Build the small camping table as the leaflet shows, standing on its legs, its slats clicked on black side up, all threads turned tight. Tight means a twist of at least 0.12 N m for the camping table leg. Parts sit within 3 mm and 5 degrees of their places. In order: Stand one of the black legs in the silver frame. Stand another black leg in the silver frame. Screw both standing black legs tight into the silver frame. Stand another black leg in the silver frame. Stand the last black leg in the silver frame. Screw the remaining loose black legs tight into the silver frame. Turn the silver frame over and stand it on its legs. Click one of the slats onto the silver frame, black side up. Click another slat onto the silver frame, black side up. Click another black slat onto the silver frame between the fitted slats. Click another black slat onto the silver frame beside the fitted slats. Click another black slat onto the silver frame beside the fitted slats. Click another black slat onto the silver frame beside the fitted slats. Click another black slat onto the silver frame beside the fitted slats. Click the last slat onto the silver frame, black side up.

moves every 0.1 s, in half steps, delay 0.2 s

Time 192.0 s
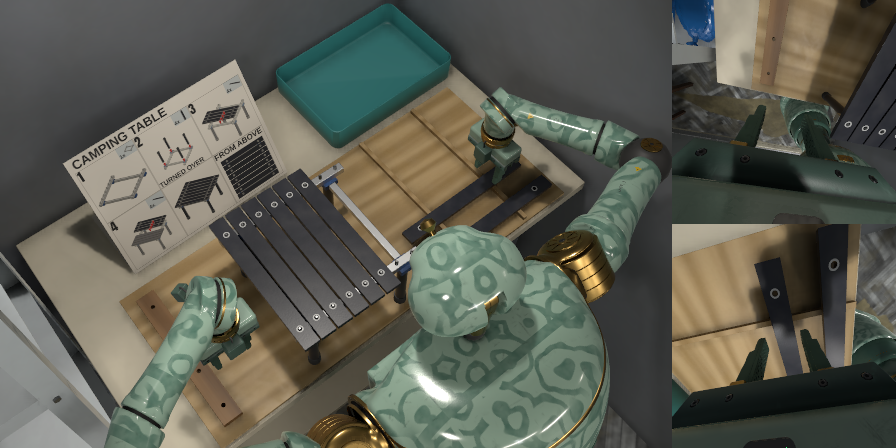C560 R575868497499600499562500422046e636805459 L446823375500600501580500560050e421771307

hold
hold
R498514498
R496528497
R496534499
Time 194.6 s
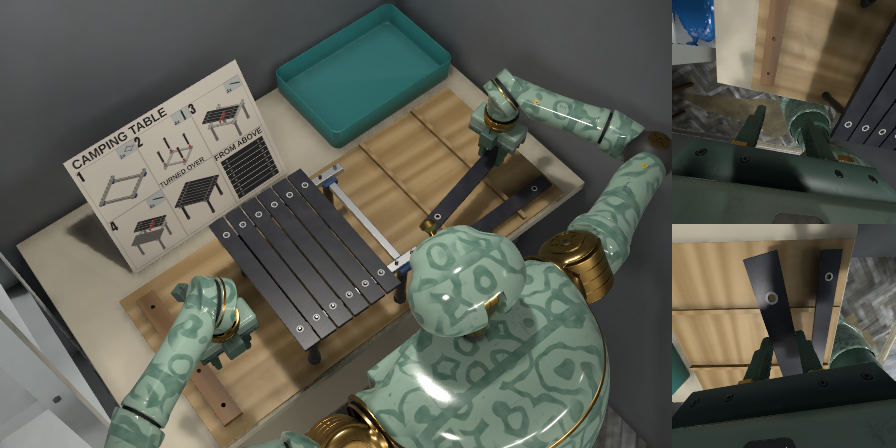C560 R575851497500600500579500438033e637799460 L446823375499600500580500560050e421770307

R445424477500464502500
R428442471500464502500
R417458467500464500500
R411478465500464500500e430484533
R409490466500464500500e429486529
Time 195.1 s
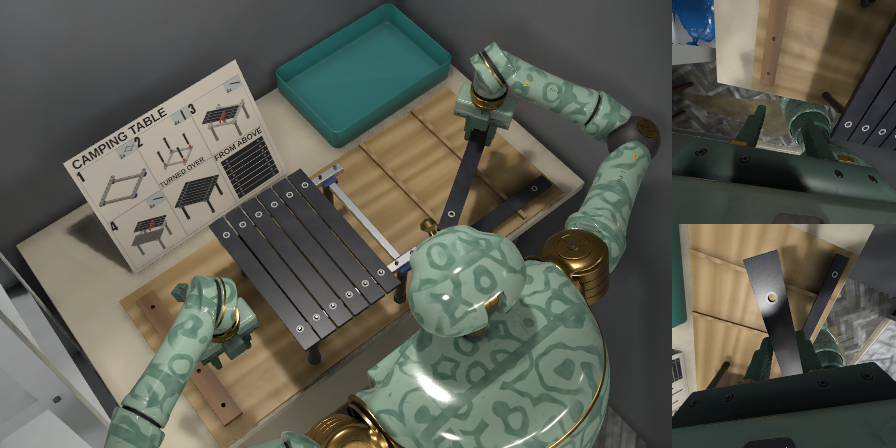C560 R563830492499600500595501468033e627796466 L446823375499600500580500560050e421770307

R408498464500464502500e425488526
R406504464500464502500e422492522
R406504462498464502500
R408504462498464502500
R408504464500464502500
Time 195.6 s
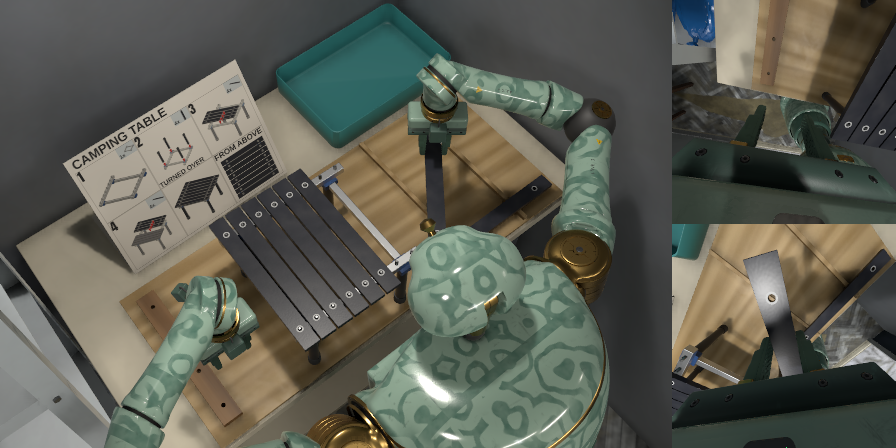C560 R541827484500600500600500498033e607792474 L446823375499600500580500560050e421771307

R406506464500462502500
R406504464500464502500
R408504462500464502500
R410504463500464502500
R411504465500466502500
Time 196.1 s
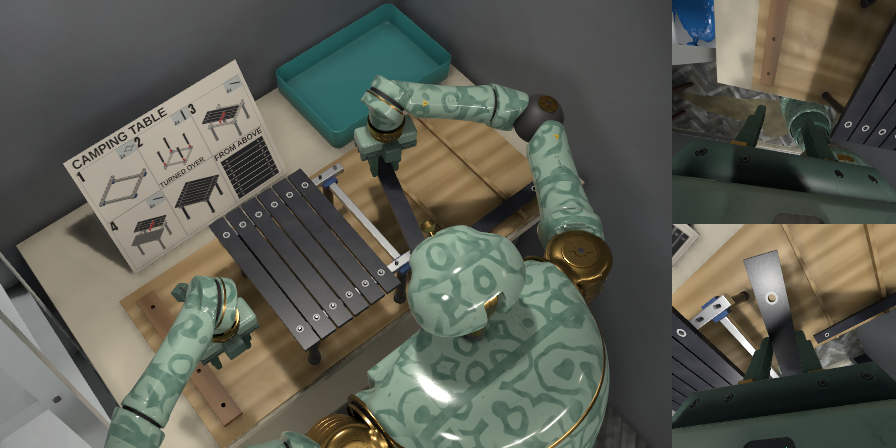C560 R513829473500600500594500535033e584791475 L446823375499600500580500560050e421771307

R425504469500472502500
R445504477500480502500
R470500488
R487498496500498500500
hold
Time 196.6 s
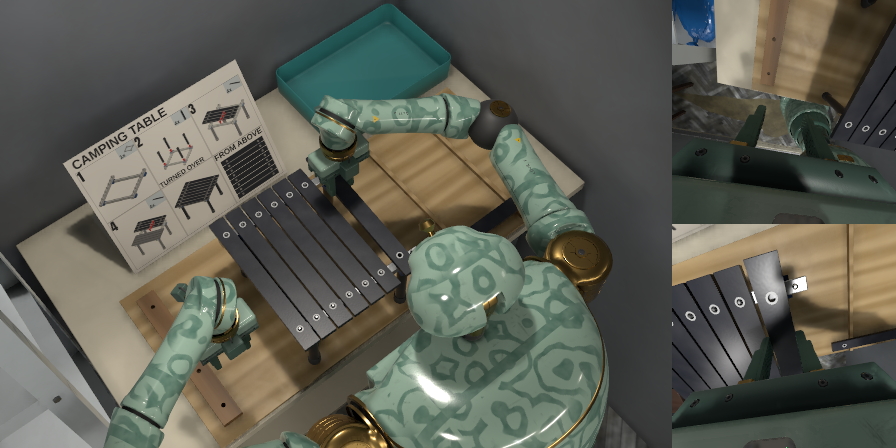C560 R493830464500600500581500559033e564789471 L446823375499600500580500560050e421771307

hold
hold
R504506501
R506514501
R504514501e502518500
R502510500
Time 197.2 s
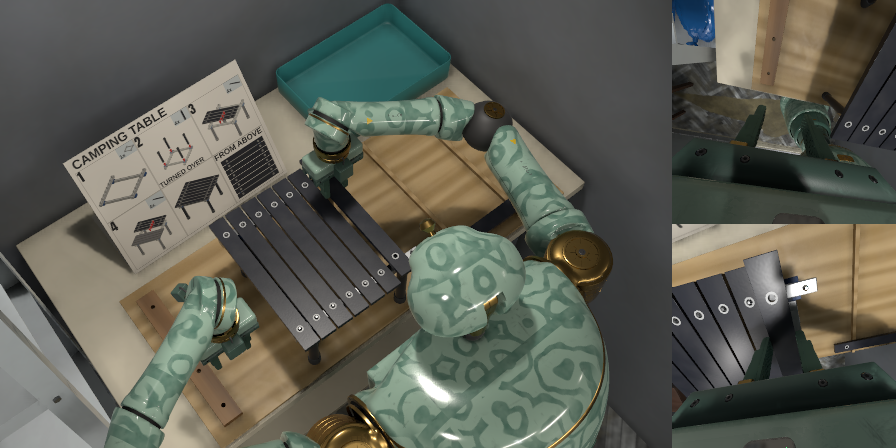C560 R491831464500600500580500560033e562789470 L446823375500600500580500560050e421771307

R502508500
R502508498
R500508500
R500508500500498500511
R500506500
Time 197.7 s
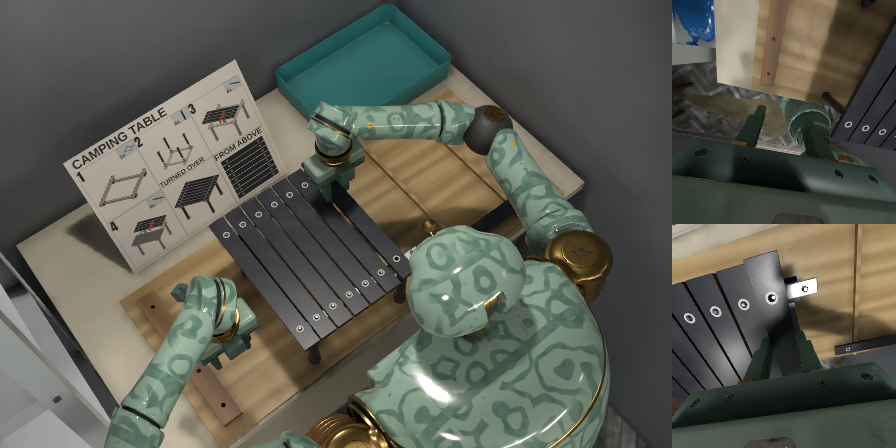C560 R492834464500600500580500560033e563792470 L446823375500600500580500560050e421771307

R500502500500500500500
hold
R503498496
R514492482
R526488466500500500463
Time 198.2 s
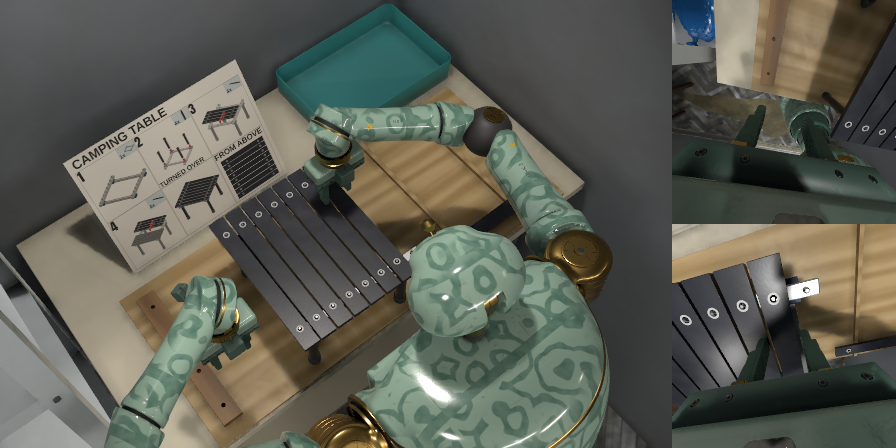C560 R491835464500600500580500560044e562793470 L446823375500600500580500560050e421771307

R532488455
R534494451
R526504464
R514514480
R505526493
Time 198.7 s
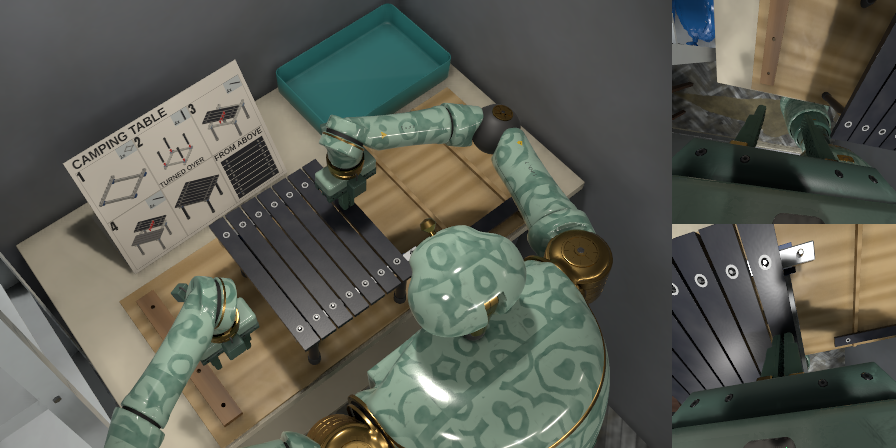C560 R498833456499600500580500560004e567793472 L446823375500600500580500560050e421771307

R502530498
R502530500
hold
hold
hold
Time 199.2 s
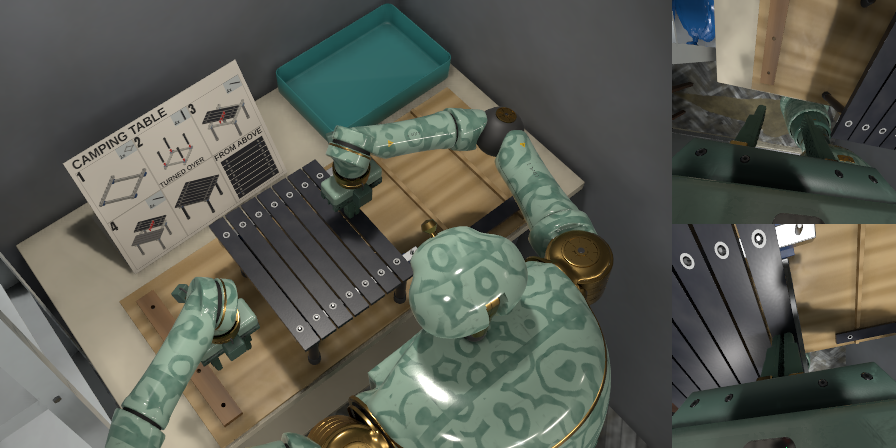C560 R499835453499600500580501560004e568795472 L446823375499600501580500560050e421770307

R502504500
R506480501498502498540
R531474508498510500540
R559480516500522500537
R582492524500530500500
R589498531500536500500e588516511
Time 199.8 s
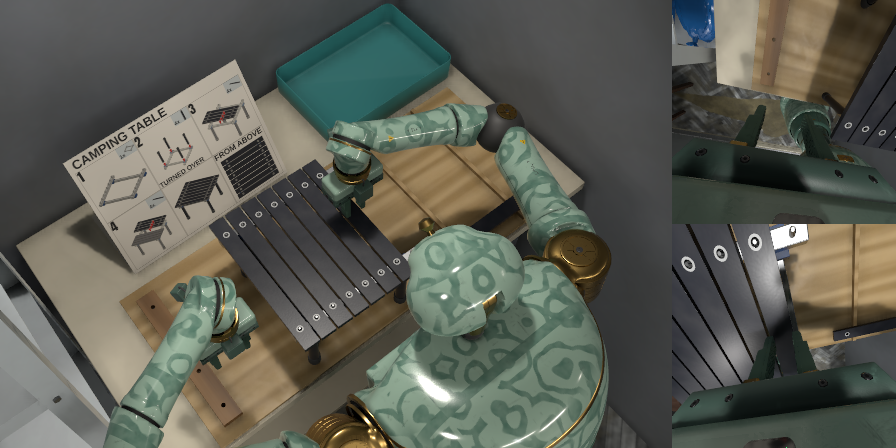C560 R502833454500600500582500558040e570793473 L446823376500600500580500560050e421771307

R591504530500538500500
R590510528500536498500
R586518527500536498500
R578522526500538498500
R574526525500538498500
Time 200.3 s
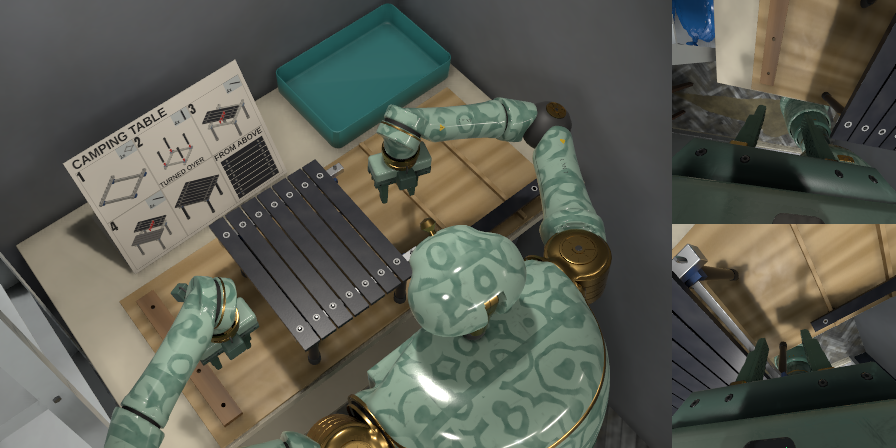C560 R524833461499600500596501530046e593797475 L446823375500600501580500560050e421770307

R572530523500536500500
R572536523500536500500
R572538523500536498500
R572540523500536498500
R569542521500536500500
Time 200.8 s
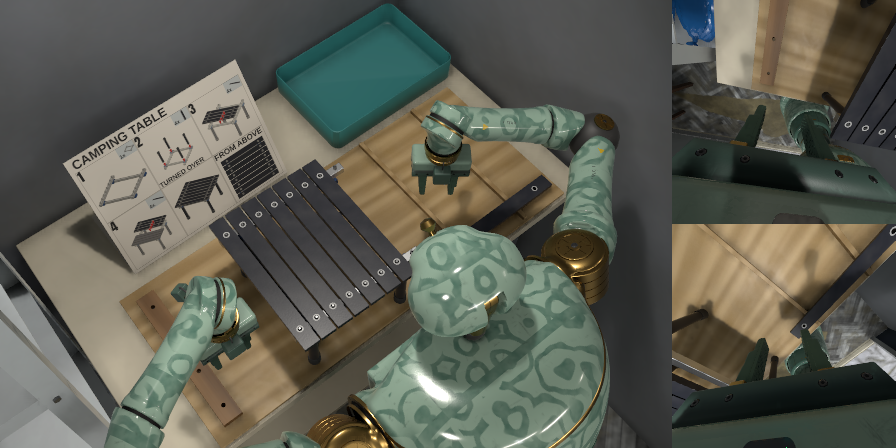C560 R542839467499600500600501499046e615801470 L446823375500600501580500560050e421770307

R569542521500538500500
R572542523502538500500
R570540523502536498500
R569540521500536498500
R569542521500536500500
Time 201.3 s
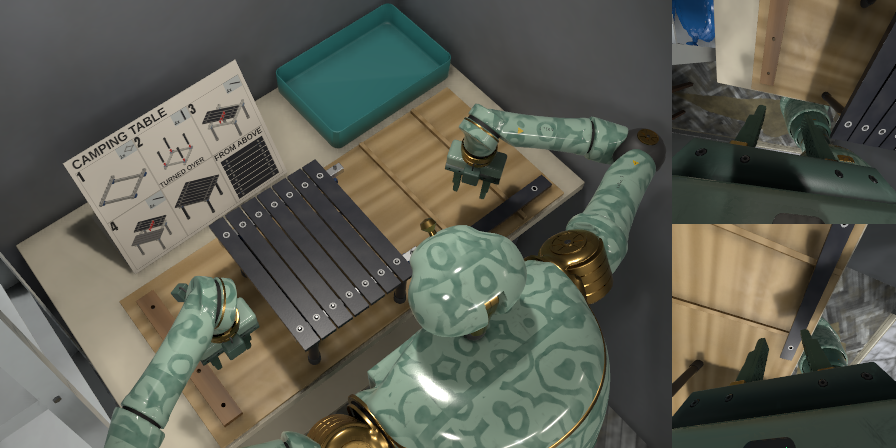C560 R563852474499600500592501462046e634801461 L446823375500600501580500560050e421770307

R572542523500536500500
R572540523500536500500
R567540521502536500500
R557534519502530500500
R544524514500522500500
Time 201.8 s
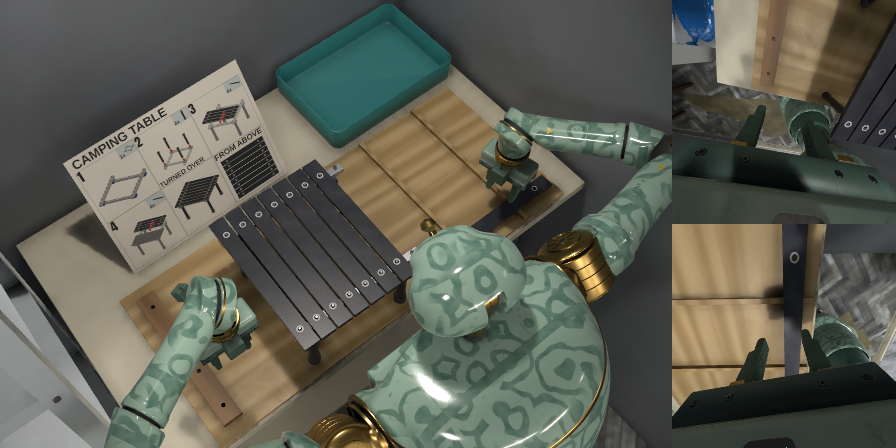C560 R582863480499600499575500433046e646792452 L446823375500600501580500560050e421770307

R527514507500514500500
R510504503
R502500500
hold
hold
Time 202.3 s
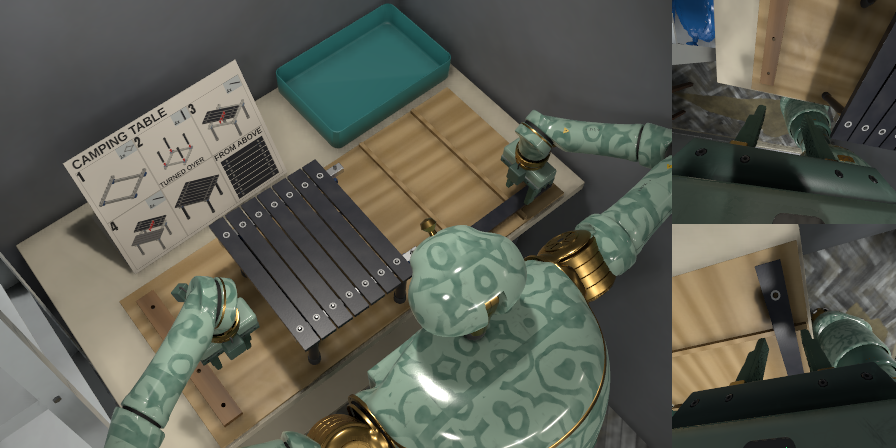C560 R591869484499600500561501421046e650788449 L446823375499600500580500560050e421770307

hold
R500514498
R497528496
R497534496
R500530498
R500526500
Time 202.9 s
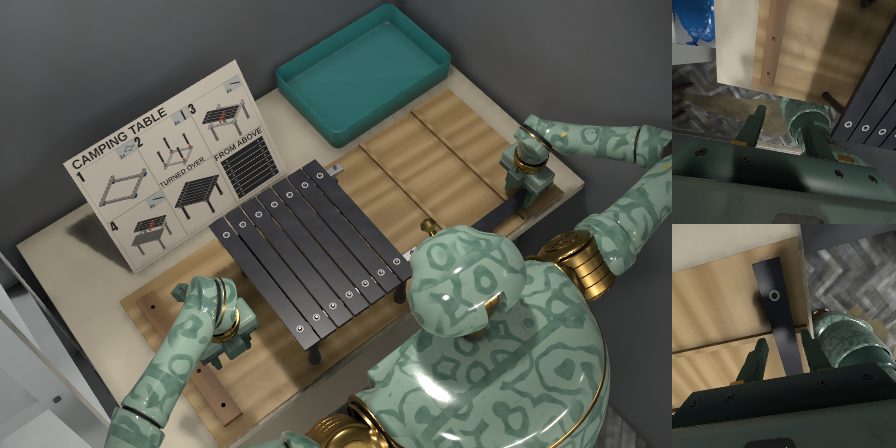C560 R591873483499600500562500421046e649789449 L446823375499600500580500560050e421770307

R502520500
R500514500
R500506500
hold
hold
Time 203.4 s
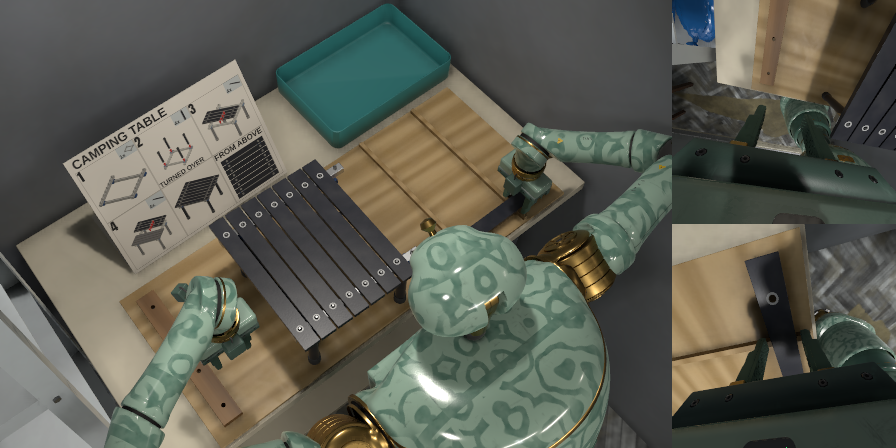C560 R591878483499600500562501421046e648792451 L446823375499600500580500560050e421770307

R500500498500500500474
hold
hold
hold
R500494500500500500490
R500468500500500500490
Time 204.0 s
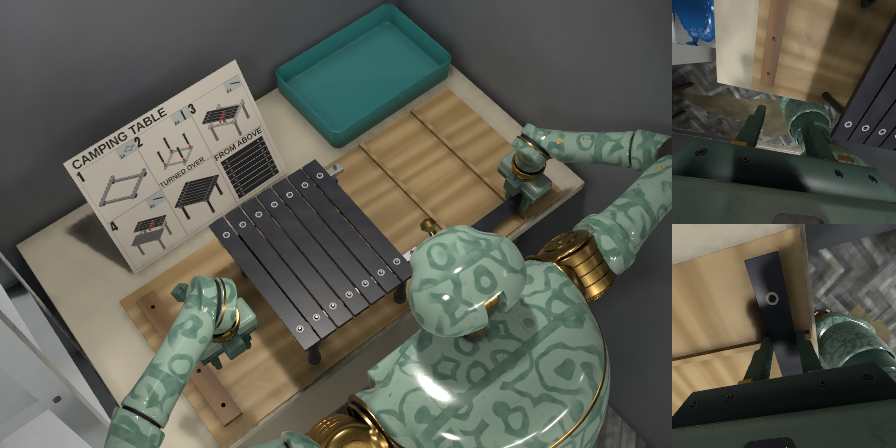C560 R591879483499600500562501421033e648792451 L446823375499600500580500560050e421770307

R500436500500498500500
R500412498500486500500
R500400498500472500500
R500398498498464500500
R496398499498462500500
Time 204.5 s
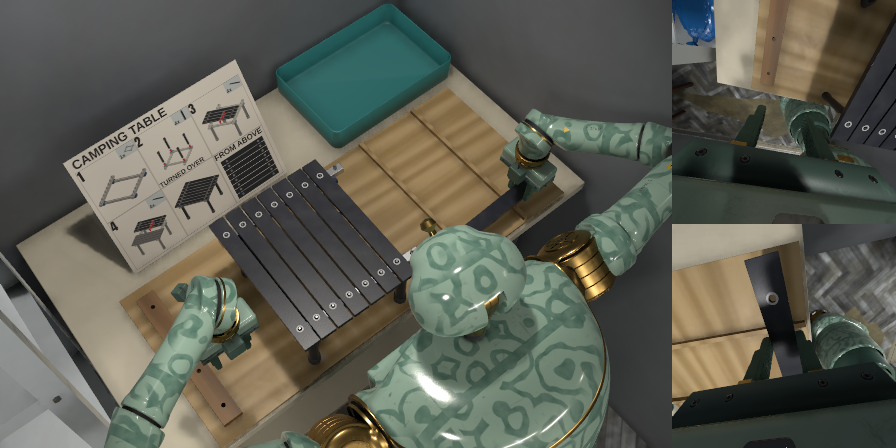C560 R591864483499600501567501426033e650787449 L446823375499600500580500560050e421770307

R486400498500464500500
R471404496500464500500
R453414492498464500500
R436426490498464500500
R420446488498464500500e432574567
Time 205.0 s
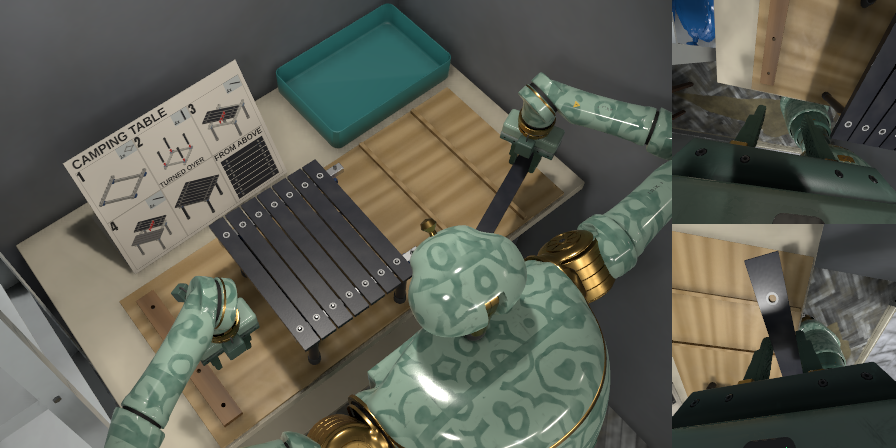C560 R587838482500600501588500452033e651782447 L446823375499600500580500560050e421770307

R405464486498464500500
R397480485500462500500e408534567
R397492485500462502500e414508554
R397498485500464502500e413492548
R399504485500464502500e414486539
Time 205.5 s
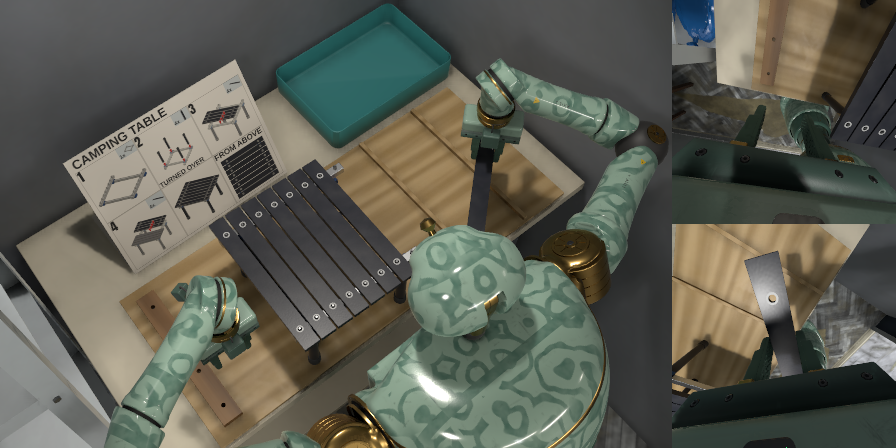C560 R564827479500600500599500485033e633797463 L446823376499600500580500560050e421770307

R399506485500464502500e412488534
R397504485500464502500e407486528
R397506483500464502500e406490524
R397506485500464502500e405494516
R399506485500464502500
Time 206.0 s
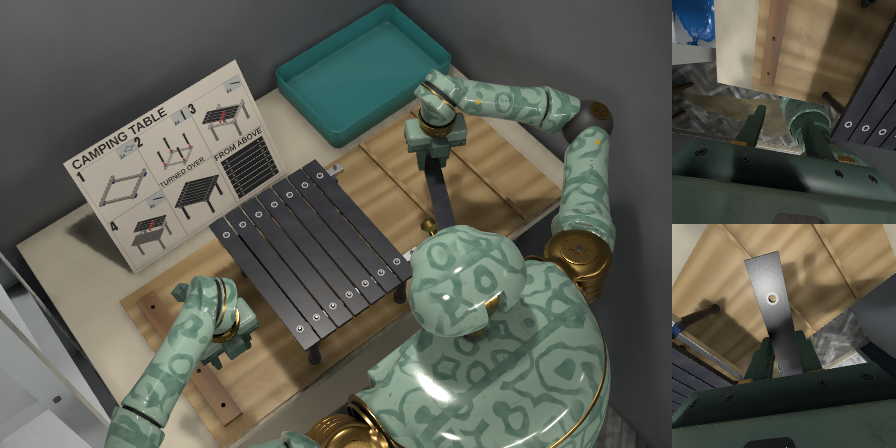C560 R537828475500600500598500518033e609793473 L446823375499600500580500560050e421770307

R399504485500464502500
R399506483500464502500
R401506485498464502500
R418506487498472502500
R436504490500482502500
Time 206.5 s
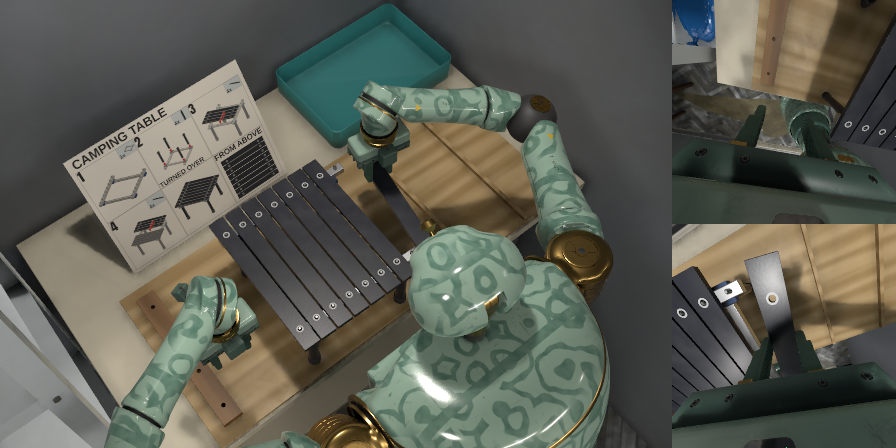C560 R510829471500600501587499550033e583791475 L446823375499600500580500560050e421770307

R463504495500490502500
R486502498
R498502498
hold
hold
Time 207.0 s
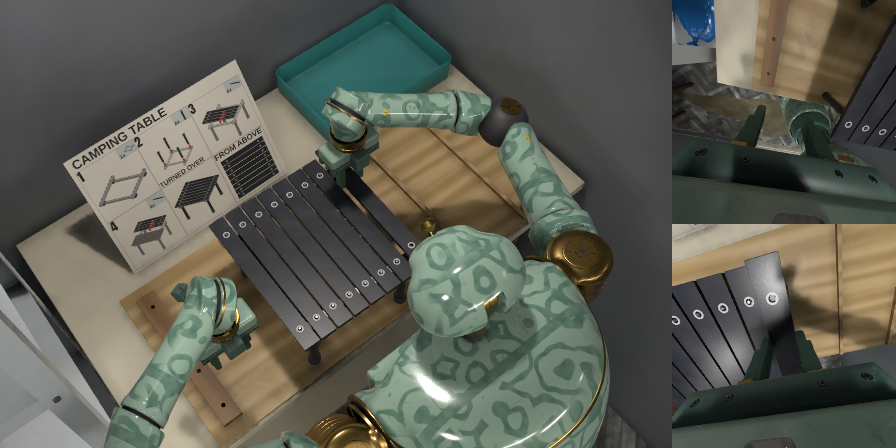C560 R499830470500600500580500560033e569789473 L446823375499600500580500560050e421770307

hold
R504506501
R506514503
R504514503
R502510500
R500508498
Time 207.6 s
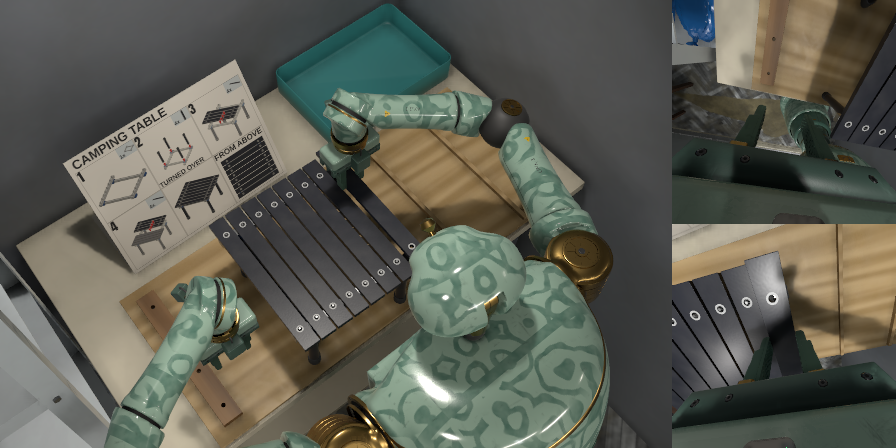C560 R499832470500600500580500560033e570791473 L446823375500600500580500560050e421770307

R500506500
R500508500
R502508500500498500511
R502506498
R502500498500500500500
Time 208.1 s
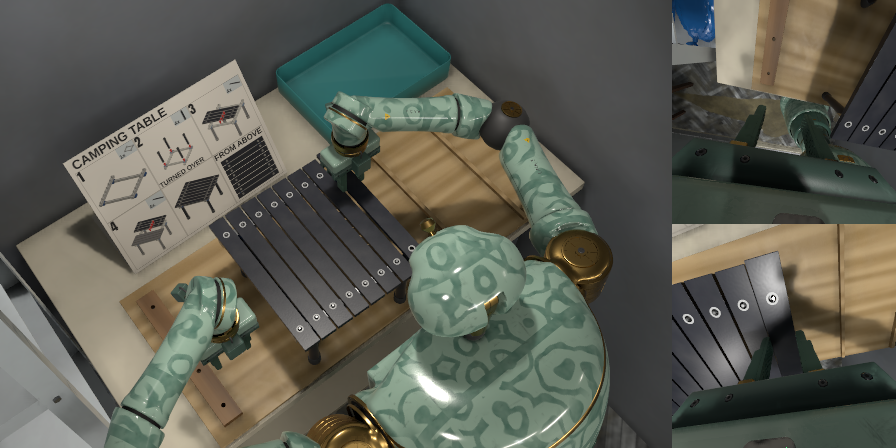C560 R499835470500600500580500560033e570792473 L446823375500600500580500560050e421770307

hold
R501498496
R507492479
R515488460500500500463
R525488448
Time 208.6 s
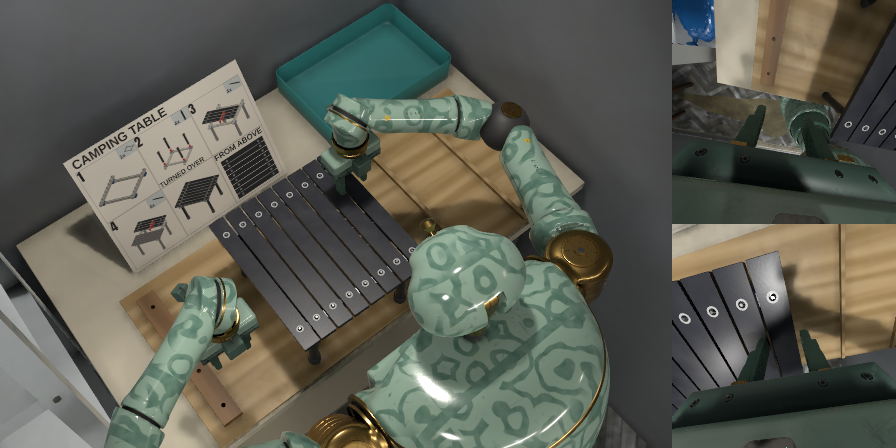C560 R499835470500600500580500560044e571793473 L446823375500600500580500560050e421770307

R532496449e521514503
R528504466
R516514482
R505524493
R501532496
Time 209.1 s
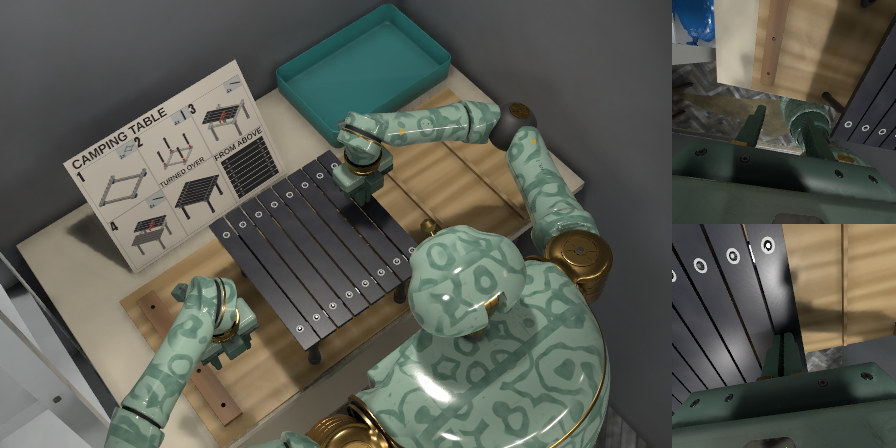C560 R505834459499600500580500561004e575795474 L446823375500600500580500560050e421770307

R502530498
hold
hold
hold
R500502498
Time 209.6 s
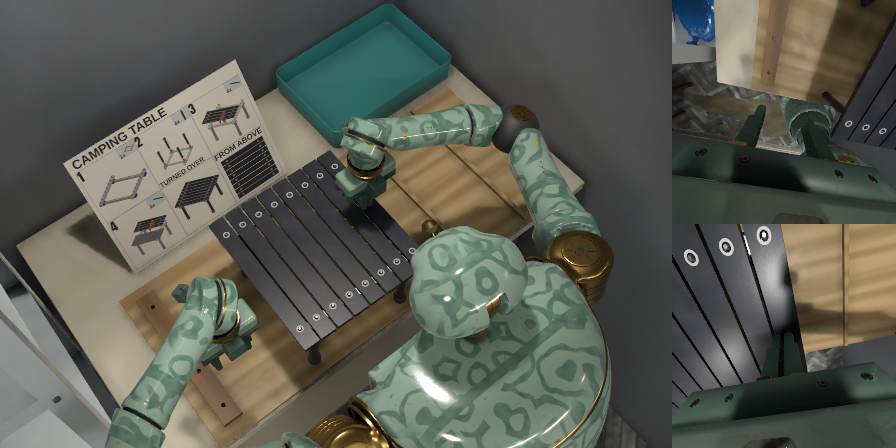C560 R506835458499600501580500560004e575796474 L446823375499600501580500560050e421770307

R504478501498500500540
R520464515500500500540
R543462533500500500540
R558466545500500500513
R563464552
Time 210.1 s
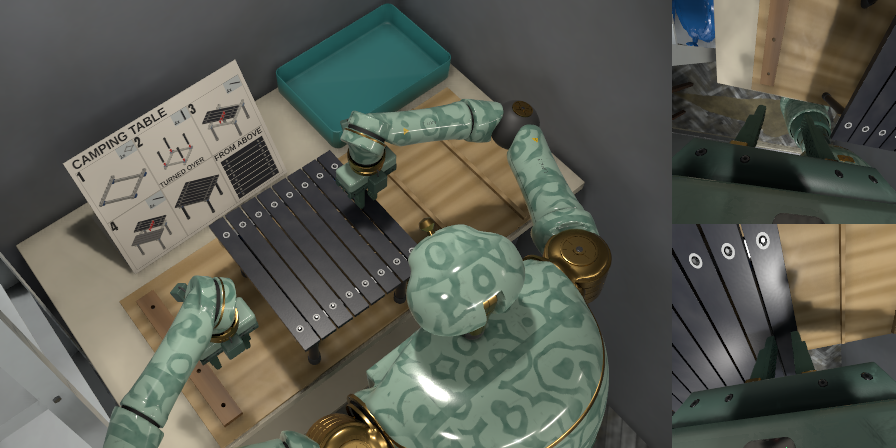C560 R508832459500600500580500560037e577793474 L446823375500600500580500560050e421770307

R552470544
R536478530500500500500
R520488515
hold
R502500502
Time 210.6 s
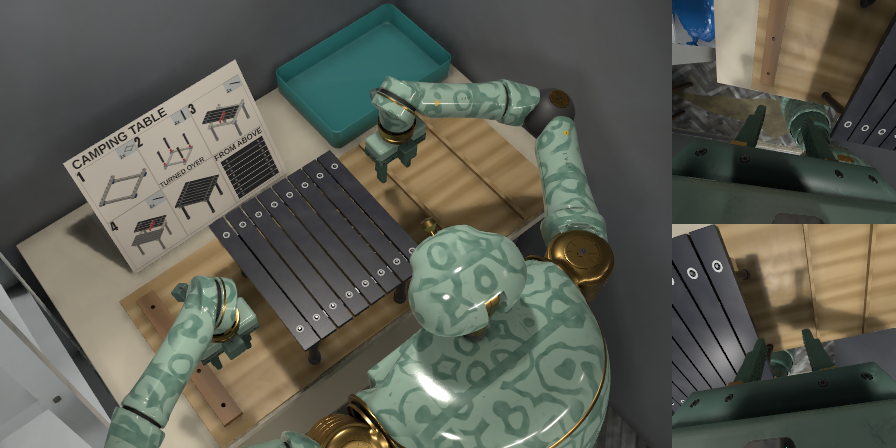C560 R521824470500600500580500560050e591787475 L446823375500600501580500560050e421770307

hold
hold
hold
R518480512
R536460526
R540456529
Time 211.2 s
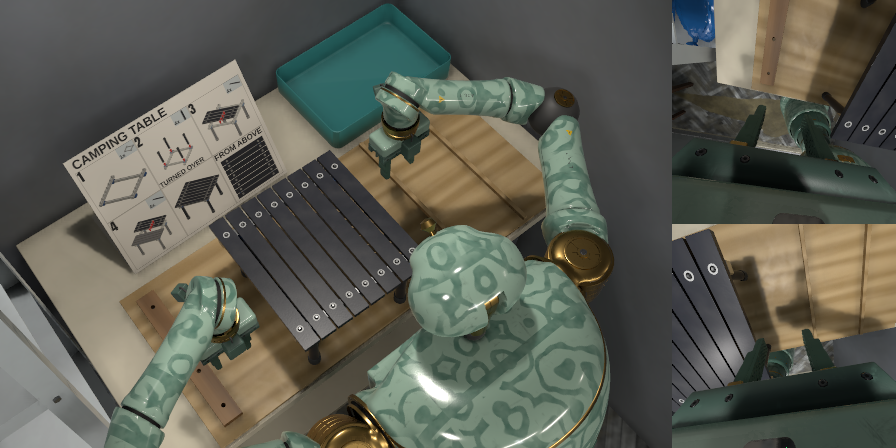C560 R522824471500600500580500560050e592787475 L446823375499600500580500560050e421770307

R535464522
R520480514
hold
R500498500
hold
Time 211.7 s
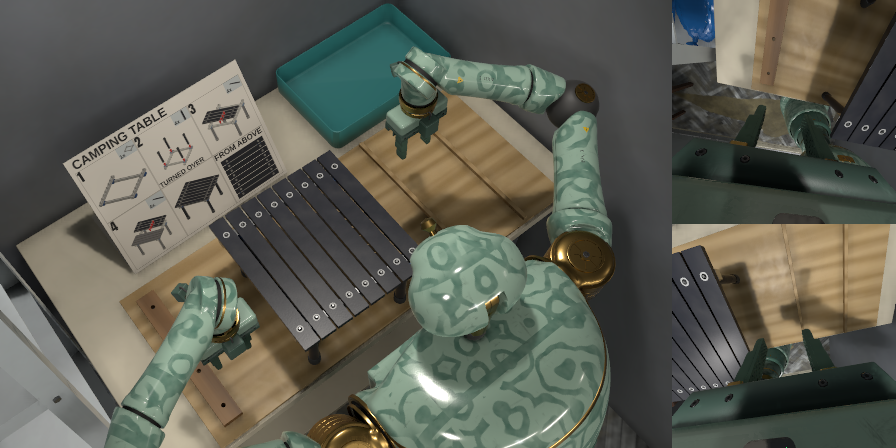C560 R530815477500600500580500560050e599781475 L446823375499600500580500560050e421770307

hold
hold
hold
hold
hold
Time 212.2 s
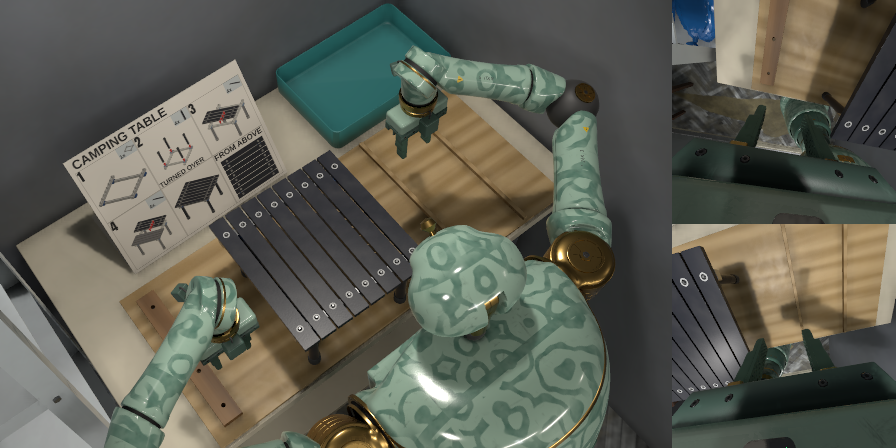C560 R530815477500600500580500560050e599781475 L446823375499600500580500560050e421770307

hold
hold
hold
hold
hold
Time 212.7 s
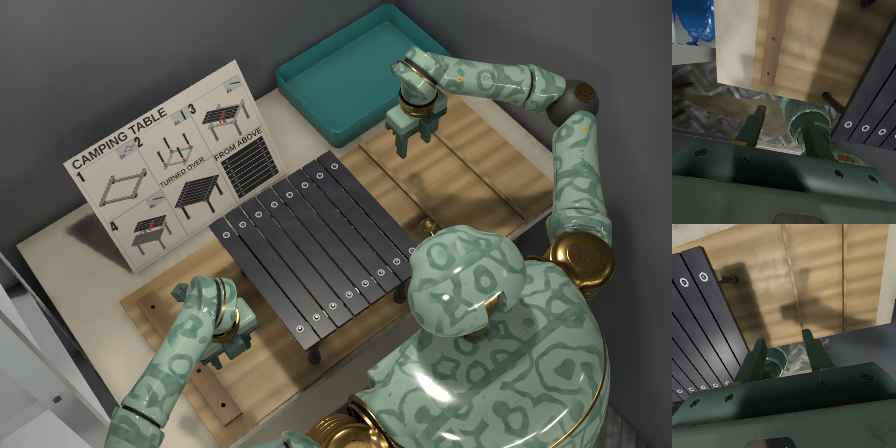C560 R530815477500600500580500560050e599781475 L446823375499600500580500560050e421770307

done
